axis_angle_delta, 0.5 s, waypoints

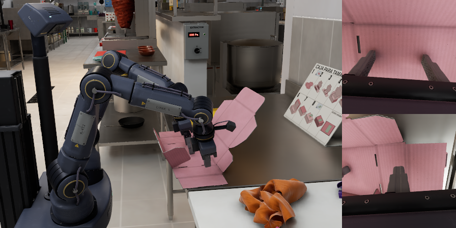R 520 -196 847, 15 35 -92, 8 -93 -35, 0. L 495 39 817, 22 0 -98, 1 -100 0, 90. Base. Camera 293 -1349 1366, 9 95 -28, 99 -10 -2

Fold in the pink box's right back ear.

right position: 10.0 -0.9 -0.2; rotation: -0.97 -0.23 -0.06 13.1
left position: -0.1 0.2 -0.7; rotation: -0.03 0.76 -0.65 0.7; gripper: 9.0
base: 0.0 0.0 0.0
